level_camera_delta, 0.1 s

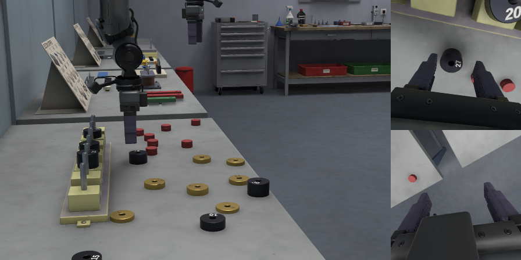R -1 143 2086, 0 100 0, 20 0 98, 94. L -172 344 1437, 0 100 0, -14 0 99, 62. Base. Camera 415, 0 22 97, 100 1 0

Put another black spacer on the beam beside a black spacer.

R500500500 L517516497500500500500 B500500500
